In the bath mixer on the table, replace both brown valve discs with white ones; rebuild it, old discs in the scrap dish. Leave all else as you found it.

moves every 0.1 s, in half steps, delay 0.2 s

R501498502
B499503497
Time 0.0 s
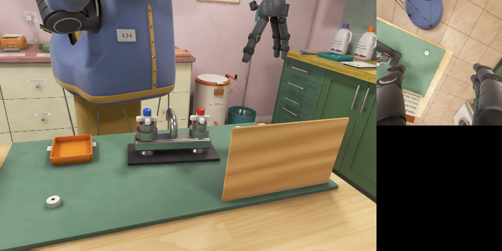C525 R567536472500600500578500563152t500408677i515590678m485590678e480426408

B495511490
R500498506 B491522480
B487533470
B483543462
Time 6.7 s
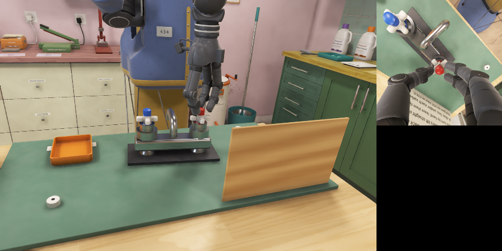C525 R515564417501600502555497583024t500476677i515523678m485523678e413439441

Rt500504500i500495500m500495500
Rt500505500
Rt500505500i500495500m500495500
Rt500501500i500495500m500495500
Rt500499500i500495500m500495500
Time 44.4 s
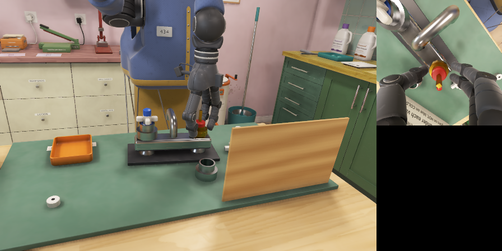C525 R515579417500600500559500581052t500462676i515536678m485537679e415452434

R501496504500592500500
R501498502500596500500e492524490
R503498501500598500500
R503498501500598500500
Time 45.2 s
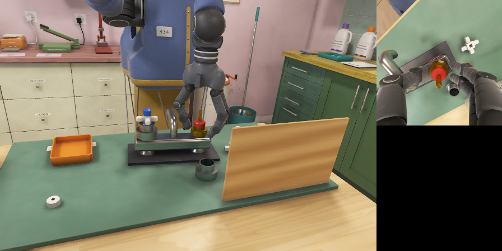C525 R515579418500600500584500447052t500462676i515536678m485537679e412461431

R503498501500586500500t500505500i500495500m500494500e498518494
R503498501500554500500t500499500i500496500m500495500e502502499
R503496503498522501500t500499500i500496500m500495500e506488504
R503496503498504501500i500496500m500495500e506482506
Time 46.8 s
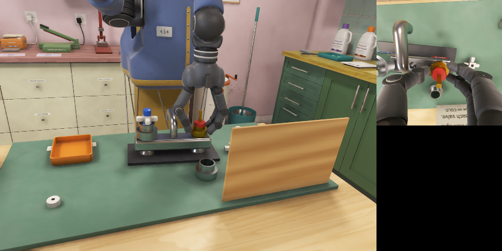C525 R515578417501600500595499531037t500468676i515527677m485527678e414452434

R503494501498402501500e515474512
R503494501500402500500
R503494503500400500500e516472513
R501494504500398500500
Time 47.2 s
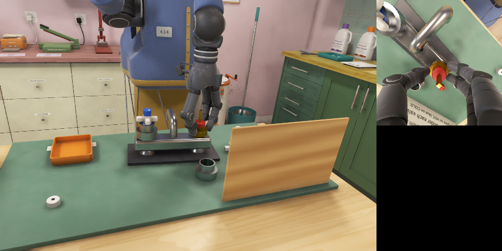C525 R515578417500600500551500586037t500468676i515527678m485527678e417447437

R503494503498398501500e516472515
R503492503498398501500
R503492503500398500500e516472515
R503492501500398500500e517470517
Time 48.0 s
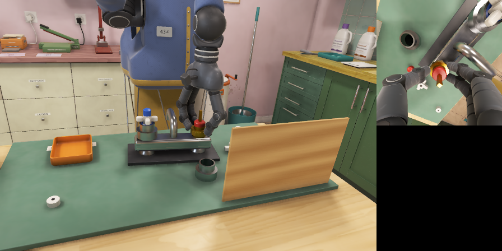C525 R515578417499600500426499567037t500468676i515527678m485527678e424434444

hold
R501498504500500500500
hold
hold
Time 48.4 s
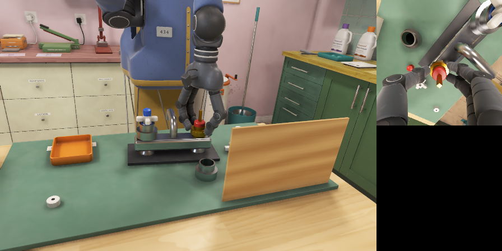C525 R515578417500600500425500566037t500468676i515527678m485527678e424434444

hold
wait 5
R501496504500504500500t500512496i500490497m500490497e493512492
R503492503500506500500t500503499i500498499m500498499e486522486
R503492503500508500500t500499500i500501500m500501500e484526485
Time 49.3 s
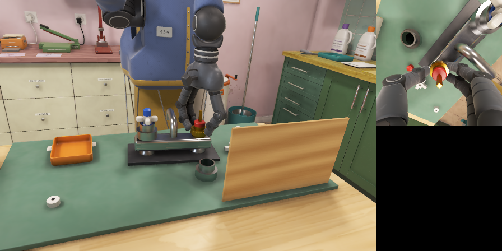C525 R515578417500600500425500566037t500468676i515527678m485527678e424434444

R503494503500508500500t500498500i500502500m500502500e486524486
R501494504500510500500t500497500i500503500m500503500e490518489
R501496504500520500500t500495500i500507500m500506500
R501498502498550501500t500497500m500506500
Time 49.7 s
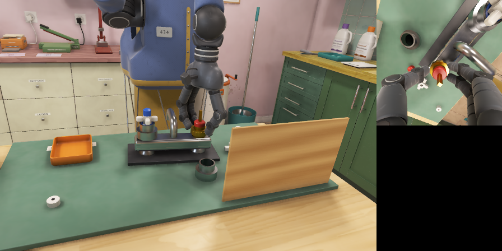C525 R515577417500600500430500571042t500465676i515530678m485530678e421439441

R501500502498580501500
R501500502500596500500m500502500e488532483
R501500502500598500500
R501498504500598500500m500501500e488530485
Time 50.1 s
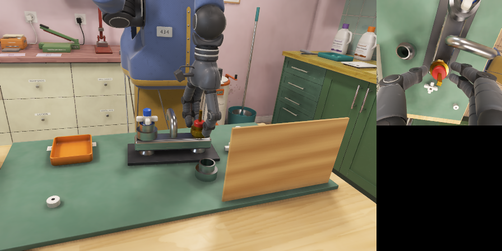C525 R515578418500600500465500594051t500462676i515536678m485535678e419442439

R501498504500598500500
R503498503500598500500e490530484
R503500501500598500500
R501500502500598500500
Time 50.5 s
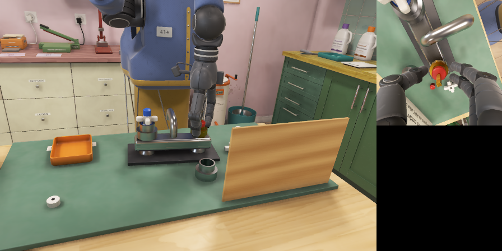C525 R515578417500600500536500593051t500462676i515536678m485536678e416448436

R501498502500594500500e494526489
R501498504501592502500e503506497
R503498503501594502500
R503498503498596501500e495520491
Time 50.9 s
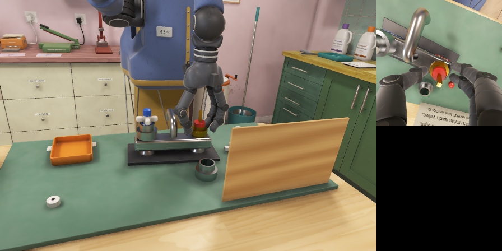C525 R515578417500600500588500548051t500462676i515536678m485536678e414453434

R501500502498598501500
R501498502500598500500e490524491
R501500502500598500500
R501496504500598500500t500504500i500496500m500496500
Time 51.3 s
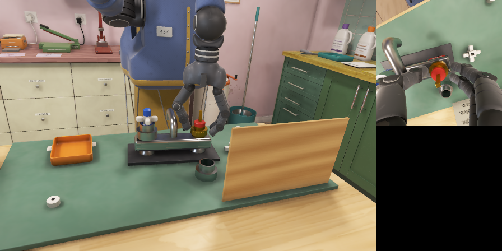C525 R515578417500600500595500470051t500462676i515536678m485536678e413457432

R501498504500600500500i500495500m500495500e492528490
R501498502500596500500t500504500m500495500
R503498501498568501500t500504500i500495500m500495500e499508496
R503498503498534501500t500499500i500495500m500495500e501492502
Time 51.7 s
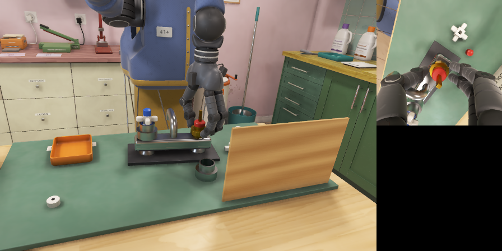C525 R515578417500600500558500419045t500465676i515532678m485533678e412461431

R503498503500508500500i500495500m500495500e505482507
R501498504500492500500t500501500i500501500m500499500e505482507
R501496504500460500500t500508498i500496498m500495498e505478509
R501496504500424500500t500516496i500490497m500490497
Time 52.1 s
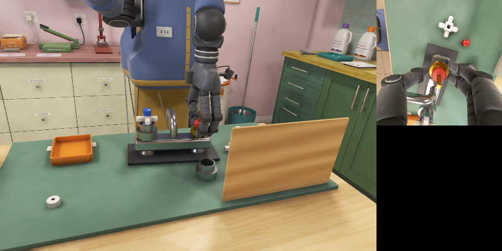C525 R515578417500600500539500408041t500465676i515529678m485529678e412460431

R501496504500406500500t500520494i500484495m500485495e507480508
R501496502500402500500i500485496
R503496501500404500500t500519494i500485496m500484495
R503496501500408500500
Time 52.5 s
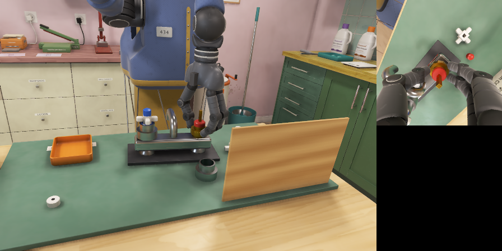C525 R515578417500600500581500442037t500468676i515528677m485528678e414455433

R503496501500408500500m500485496
R503496503500406500500
R501496504500404500500e507482508
R501496502500402500500
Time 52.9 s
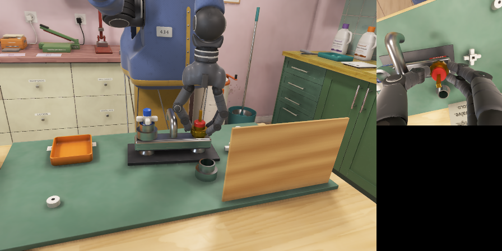C525 R515578417500600500599500515037t500468676i515527677m485527678e416451435

R503494503500402500500e510476511
R503494503500402500500
R503494503500402500500e511474513
R503494501500400500500
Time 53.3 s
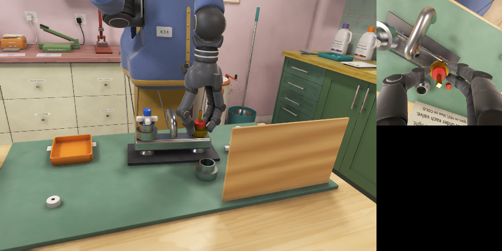C525 R515578417500600500571500570037t500468676i515527678m485527678e417447437

R503494503500398500500e514472514
R503494503500398500500
R503494503500398500500e514472516
R503494503500398500500
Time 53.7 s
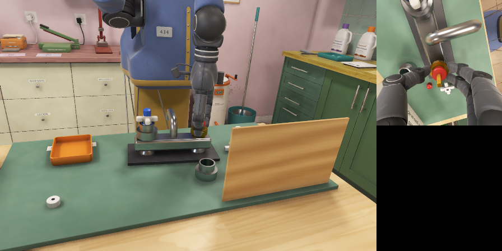C525 R515578417500600500505500600036t500468676i515527678m485527678e420441440

R503494503500398500500e517472517
R503492503500410500500
R501492504499448498500
R501494504499482498500
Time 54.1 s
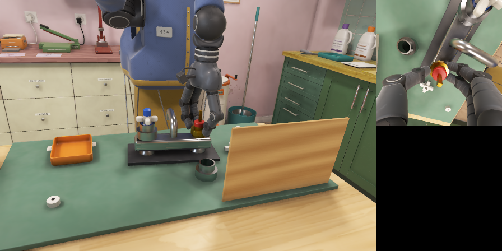C525 R515578417499600500431500572036t500469676i515527678m485527678e425433444

hold
hold
R501498504500500500500
hold
hold
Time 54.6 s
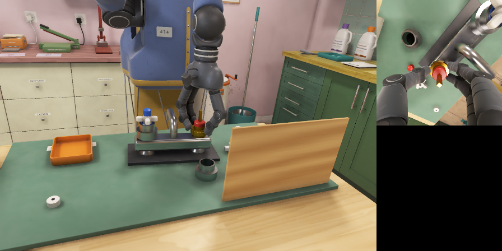C525 R515578417500600500425500566036t500469676i515527678m485527678e425433445

hold
R501494504500504500500t500514496i500489497m500489497e495514491
R503494503500508500500t500505499i500496499m500496499e488522485
R503494503500510500500t500499500i500501500m500501500e486526484
R503494503500510500500t500498500i500502500m500502500e486526484
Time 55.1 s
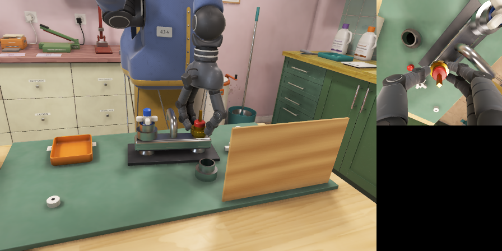C525 R515578417500600500425500566037t500468676i515528678m485527678e424433444

R501494504500512500500t500497500i500503500m500503500
R501496504500520500500t500496500i500504500m500504500
R501498502500550500500i500507500m500506500
R501500502500580500500i500505500
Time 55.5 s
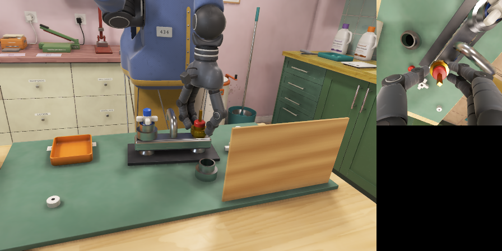C525 R515577417500600500430500571042t500466676i515530678m485530678e421437442

R501500502500596500500e488532483
R501500502500598500500
R503498503500598500500
R501498504500598500500e490530484
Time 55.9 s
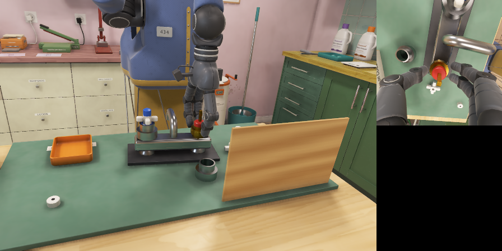C525 R515578417500600500482500598051t500462677i515536678m485536678e418444439

R501498502501598502500
R503496501501598502500
R503500503500598500500e491530486
R501500504498598501500
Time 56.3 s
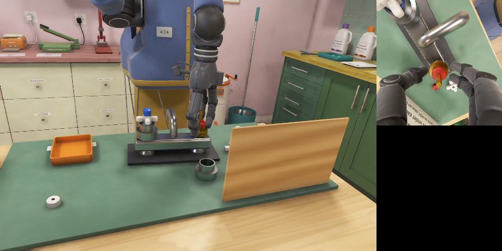C525 R515577417500600500552500585051t500462677i515536678m485536678e416450435

R501498502498598501500e491526488
R501498504500594500500e496510495
R501498502500592500500
R501496504500594500500e493520492
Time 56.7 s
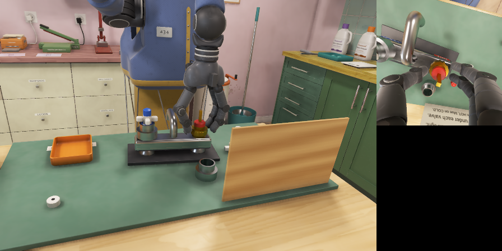C525 R515578417500600500593500538051t500462677i515536678m485536678e414453434

R501500502500598500500
R503498501500598500500e491528488
R501500502500598500500t500504500i500496500m500495500
R503498503500598500500t500505500i500495500m500494500e494526489
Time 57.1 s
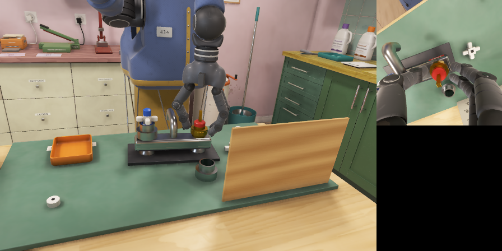C525 R515578417500600500595500469051t500462677i515536678m485536678e413456433

R501500504500594500500t500505500i500495500m500494500
R501498504498568501500t500501500i500495500m500494500
R501498502498534501500i500495500m500494500
R503498501500510500500t500499500i500495500m500499500
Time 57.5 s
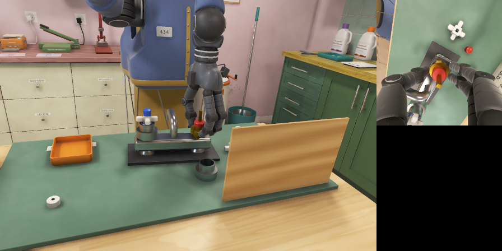C525 R515578417500600500552500414043t500466677i515532678m485531678e412462430

R503498503500494500500t500507498i500496499m500495498
R501496504500460500500t500515496i500492497m500490496e504488505
R501496504500424500500t500519494i500488496m500486495
R501496504500406500500t500516496i500490497m500488497e505478509
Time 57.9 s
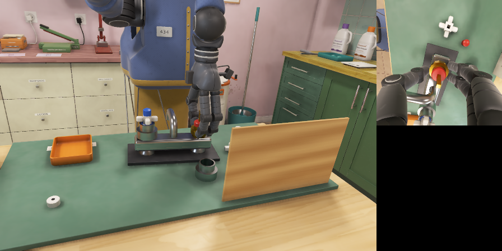C525 R515578417500600500540500408040t500466677i515529678m485529679e412463430

R501496502500402500500t500517495i500488496m500487496
R501494502500402500500t500519494i500486496m500485496
R503494501500402500500e507478508
R503494503500402500500
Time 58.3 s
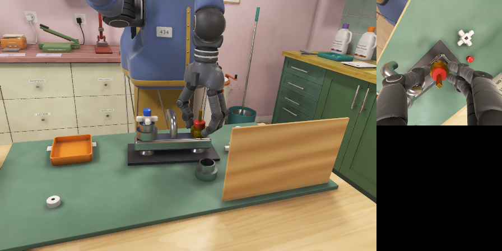C525 R515578417500600500586500449037t500468676i515528678m485528678e413458432

R503494503500402500500e508476510
R501494502500402500500
R501494502500402500500e509476512
R503494503500402500500
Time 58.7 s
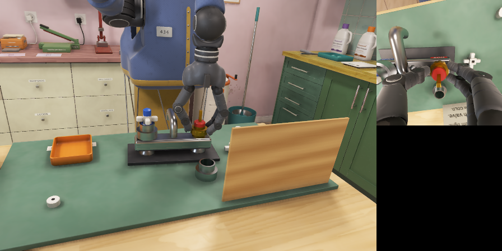C525 R515578417500600500598500518037t500468676i515528678m485527678e415453434

R503494503499402498500e509474512
R501494504499402498500
R501494504500400500500e511474513
R503494501500398500500
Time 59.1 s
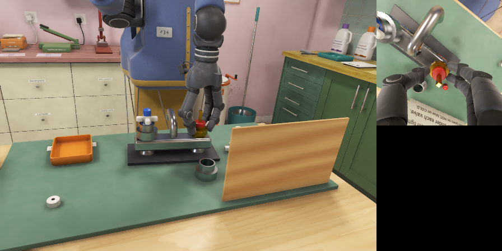C525 R515578417500600500554500584037t500468676i515528678m485527678e417445437

R503492503500398500500e514474514
R503492503500398500500e516472515
R501494504500398500500e516472515
R501496502500398500500
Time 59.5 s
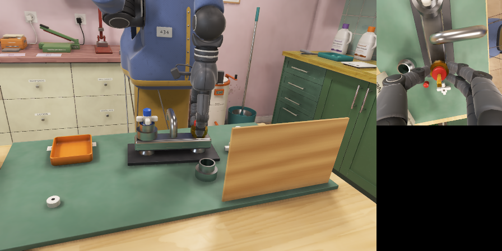C525 R515578417500600500492500600037t500468676i515528678m485528678e420441440

R501496502500416500500
R501498502500456500500
hold
Rt500517495i500488496m500487496
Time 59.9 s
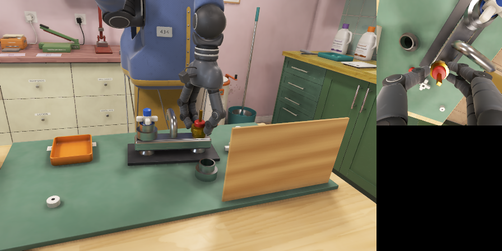C525 R515577418500600500426500568037t500468676i515528678m485528678e423435443

R501496502500500500500t500513497i500491497m500490497
hold
hold
R503484503e492508495
